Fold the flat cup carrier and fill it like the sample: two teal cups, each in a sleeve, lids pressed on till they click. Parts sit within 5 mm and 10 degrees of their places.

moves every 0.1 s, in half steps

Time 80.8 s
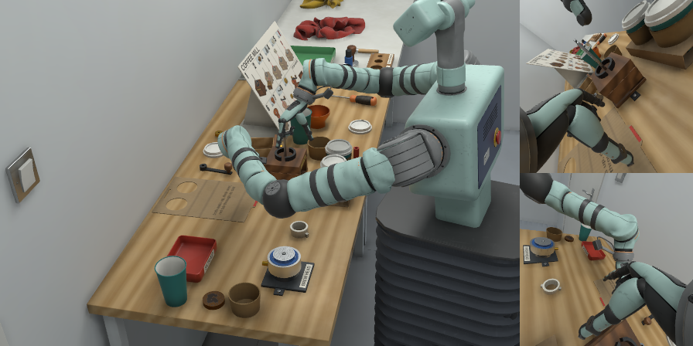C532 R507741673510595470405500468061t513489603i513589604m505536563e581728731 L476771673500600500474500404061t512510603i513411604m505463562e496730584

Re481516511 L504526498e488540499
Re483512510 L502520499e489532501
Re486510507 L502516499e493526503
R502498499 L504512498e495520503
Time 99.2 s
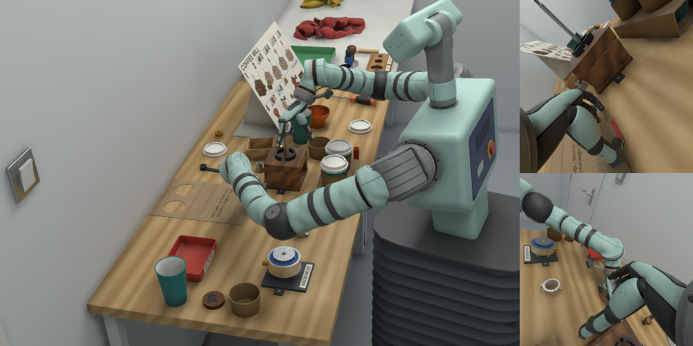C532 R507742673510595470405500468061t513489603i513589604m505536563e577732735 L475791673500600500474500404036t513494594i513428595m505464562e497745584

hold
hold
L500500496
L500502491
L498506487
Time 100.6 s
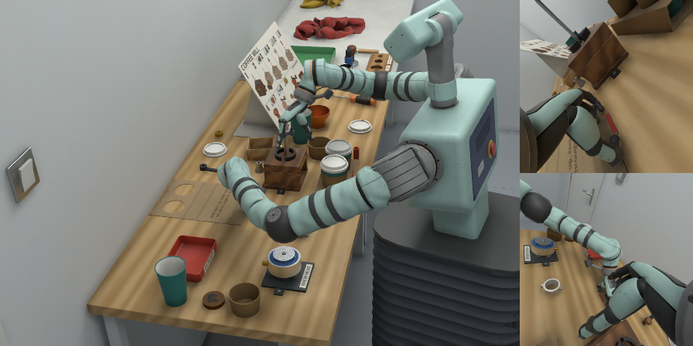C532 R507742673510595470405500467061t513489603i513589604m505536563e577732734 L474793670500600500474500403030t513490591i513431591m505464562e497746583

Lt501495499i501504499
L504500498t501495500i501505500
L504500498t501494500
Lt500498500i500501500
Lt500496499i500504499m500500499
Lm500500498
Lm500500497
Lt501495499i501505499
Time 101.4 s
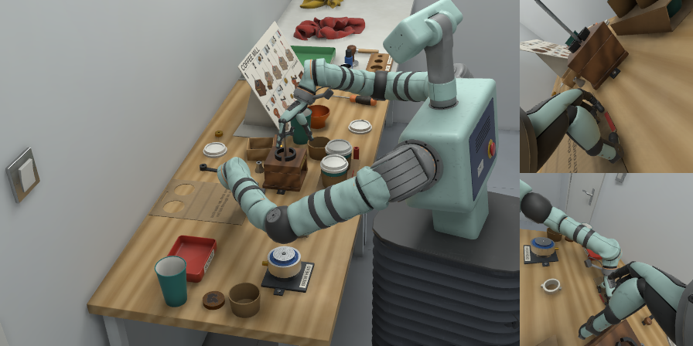C532 R507742673510595470405500468061t513489603i513589604m505536563e577732735 L474793670500600500474500404027t513488591i513433591m505463560e497746583

R502498499
Lt501494499i501507499m500500498
L504498498
Lt501493498i501508498m500500497
L504494494t500492498i501509498
L504492485
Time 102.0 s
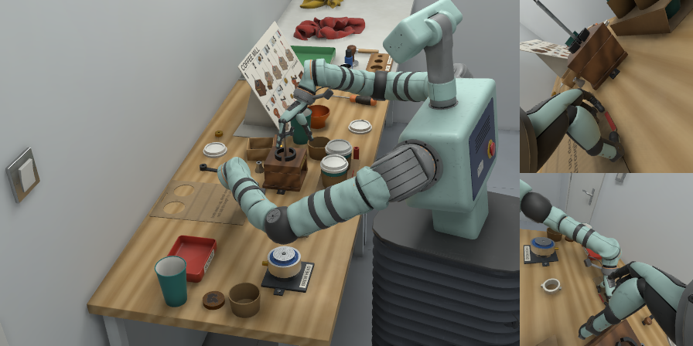C532 R507742673510595470405500467061t513489603i513589604m505536563e577732735 L474793669500600500474500404026t514487591i513433592m505463556e497746582

R496502497502498499500 L504492476t499491498i501510497m500499498
R488510493503498501500 L508492465
R472524487503496501500 L515494457500502500500
R453542480504496503500 L523498451500504500500t500491498i501511497m500500498
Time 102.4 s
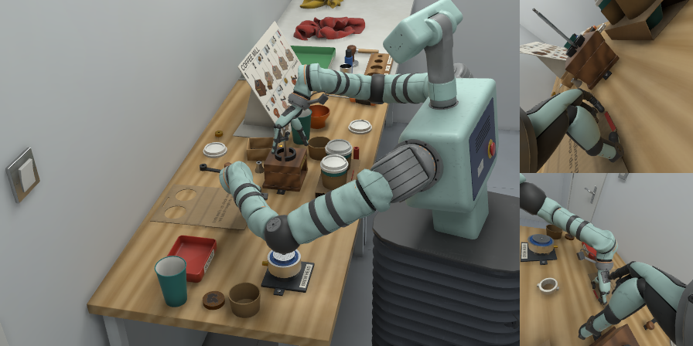C532 R503745672511595472406500466061t513489603i513589604m505536563e574733732 L476792663500600500473500404027t513487591i513433591m505462554e497747574

R440552478504494503500 L529498449
R435558476504494503500 L533496449500504500500
R435562476504494505500 L537496451499504498500
R438562477507494505500 L543498455499504498500
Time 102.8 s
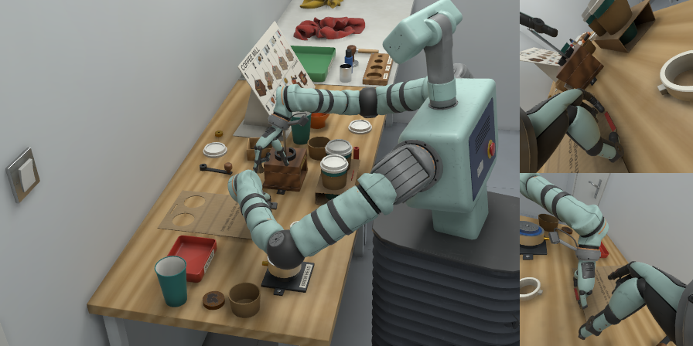C532 R487760666511596475408500460061t513489603i513589604m505536563e566739721 L483792650500600500470500404027t513487591i513433592m505463553e498748561

R439564478506494504500 L545498456500506500500
R440566478504494505500 L545498459500506500500
R443566478504494505500 L542500462499504498500
R445564482504494505500 L534502470499504498500
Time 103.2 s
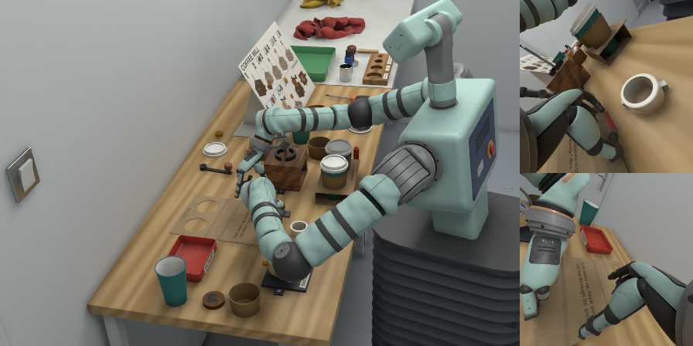C532 R473775662510597479410500456061t513489603i513589604m505536563e559742708 L492792641500600500467500406027t513487591i513433592m505463553e501748551

R455552484504496505500 L525500479
R470536488504498505500 L518500487
R484518494 L510500493
R496504500 L505498497
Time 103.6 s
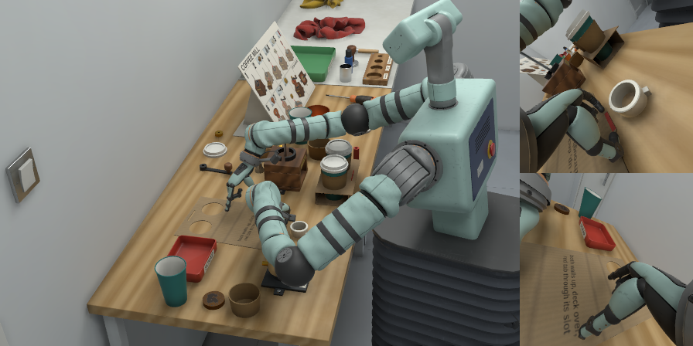C532 R467782660509598481411500454061t513489603i513589604m505536563e554740698 L495793639500600500466500406027t513487591i513433592m505463553e502748547

hold
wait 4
L501498502
hold
hold
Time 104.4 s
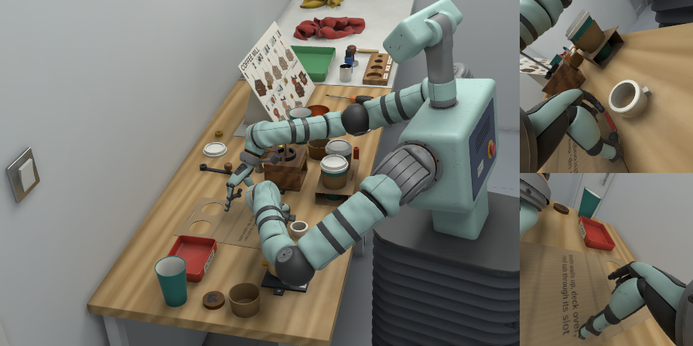C532 R467782660509598481411499454061t513489603i513589604m505536563e554741698 L495793639500600500466500406027t513487591i513433591m505463553e502748547

R504508500500498500500 L503498501
R504522500
R502532499500498500500
R502532499
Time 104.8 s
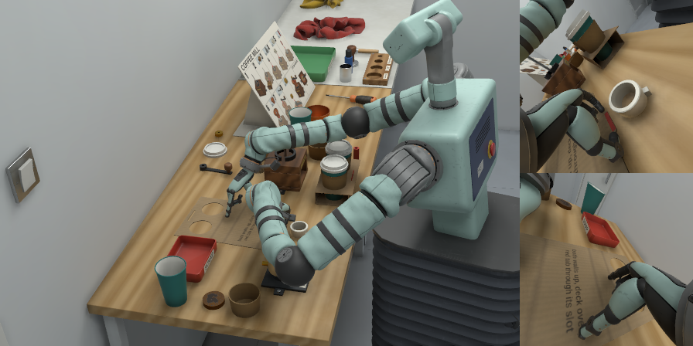C532 R467788660509598481412499453061t513489603i513589604m505536563e554742696 L495793639500600500466500406027t513487591i513433591m505463553e502748547

R504524500
R504514500
L501496502498498496500
L500492504497496490500
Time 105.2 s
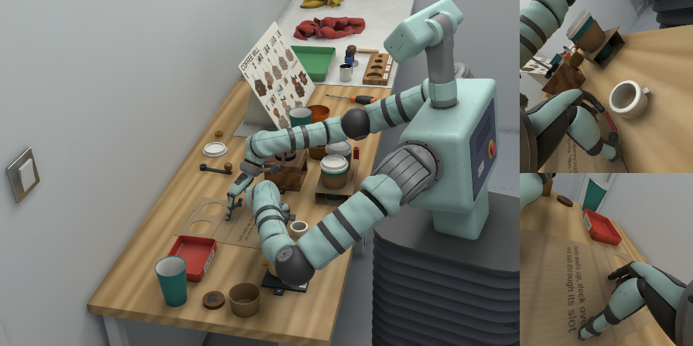C532 R467790659510598482412500453062t513489603i513589604m505536563e554742694 L495793639502600499467500406027t513487591i513433592m505463553e502748547

L498486505496498487500
Rt500502501 L495482504494498483500
L494476505493498481500
L489472505493500481500
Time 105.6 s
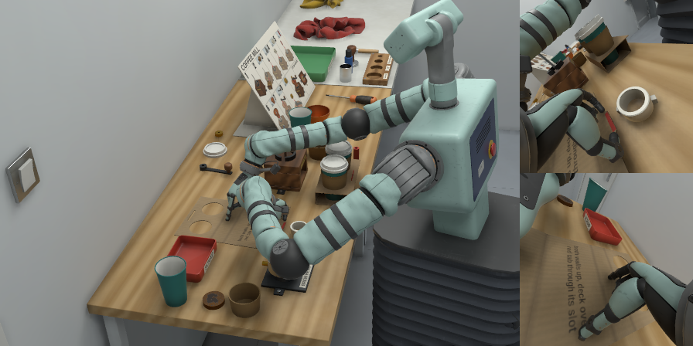C532 R467790659510598482412500453062t513489603i513589604m505536563e553742694 L495790639513599495468500405027t513488591i513434592m505463553e499745550

L486470507497500488500
Ri499499500 L484472508t501492498i501506499
L479474508t501494499i500504500
L481480507t501504501i500501503m500501510
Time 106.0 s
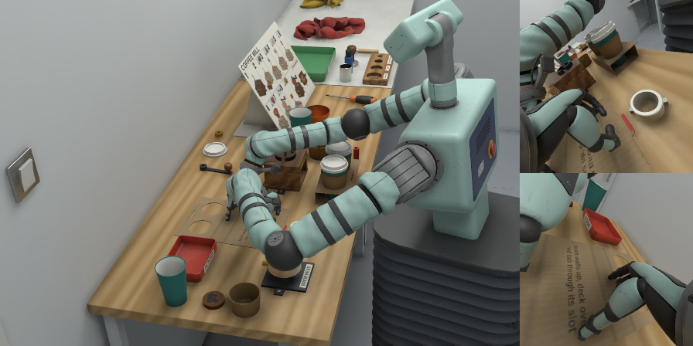C532 R467790659510598482412500453062t513489603i513589603m505536563e554742694 L490784641519598494468500405009t514475589i515446589m505463553e497742553

Rt500503501 L491488504t501501502i500502503
Lt500500501i500503502
Li500504500
R503496501500500500500 Lt500496500i500505500
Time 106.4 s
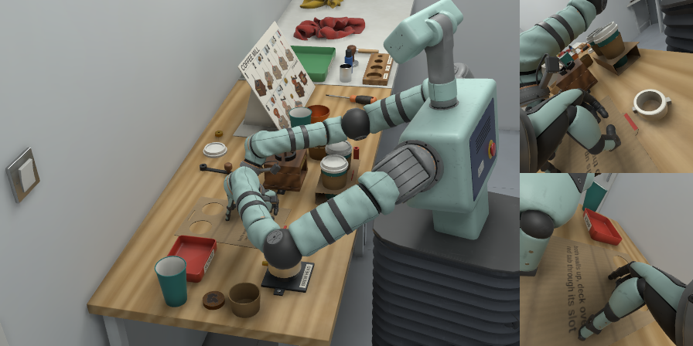C532 R467790659510598482412500452061t513489603i513590603m505536563e554742694 L490784641519598494468500405008t514476590i515448592m505464562e496741554

Lt500496500i500505500
Rt500503501 Li500505500
Lt500497500i500505500
Ri500498501 Lt500497500i501505500
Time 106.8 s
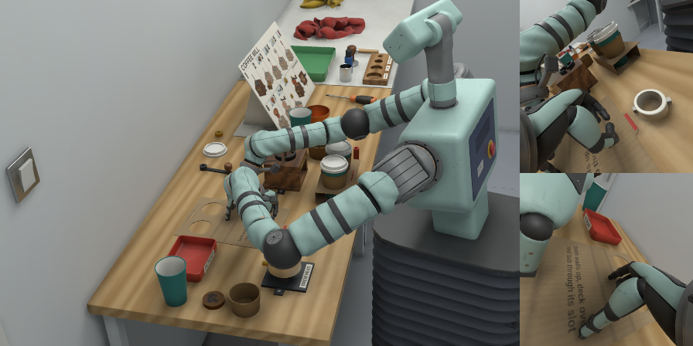C532 R467790659510598482412500452061t513490603i513589603m505536563e553742694 L490784641519598494468500405001t514472591i516454592m505464562e496741554

Ri500498500 Lt500497500i500504499
Lt500496500i500503499
R503500501 Lt500501500i499493500
R503502501i500500499 L506498499502500504500t500508500i498487500
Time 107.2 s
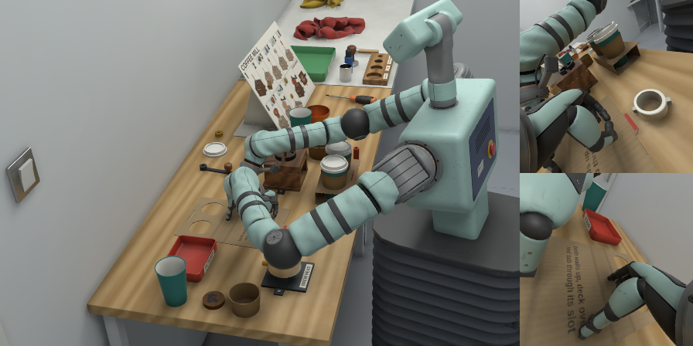C532 R467790659510598482412500452060t513489603i513587604m505536563e553742694 L490784641518598494468500405000t514470591i516453592m505464563e496741554

R504506500i500501499 L513504496503500510500t499513500i498483500
R504508500 L526520490504500518500t499516501i498482500
R505510502i500502499 L532534489507500523500t498515503i498483503
R505512502t499503501 L527530492508500521500t499512503
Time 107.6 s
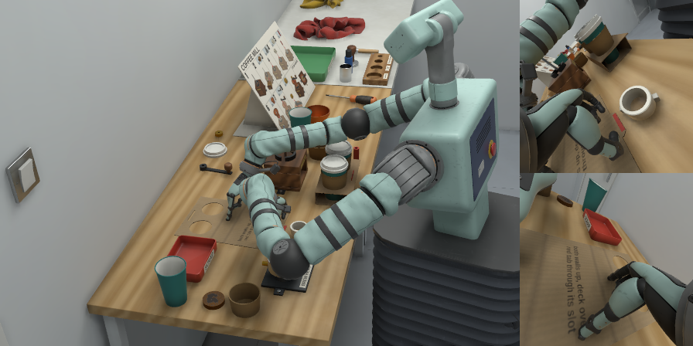C532 R467790659509598482412500452060t513489603i513587604m505536563e553742694 L494788639506600497468500405024t513486592i513434593m505464563e499744549

Ri500503499 L520520495504500513500
L508508498503500505500t500504500i500498500
L503500501
Rt499504501i500502499
hold
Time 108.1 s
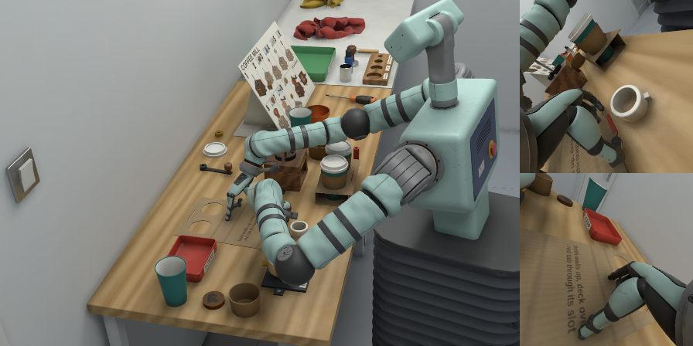C532 R467790659510598482412500452061t513489603i513588604m505536563e553741693 L496791638500600500468500405035t513493593i513428594m505464563e502747546

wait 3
Ri500503499
hold
L500500500
L498504501
L497508504
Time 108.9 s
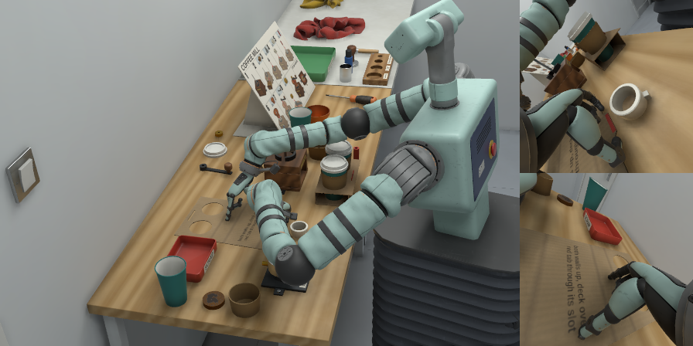C532 R467790659510598482412501452061t513489603i513589604m505536563e553741693 L496792638500600500468500405035t513493593i513428594m505464563e502747546

Rt498505501i499502499 L497510504
L497506504
L498506501
hold
Ri500501499
Rt499505500 Lt500500501
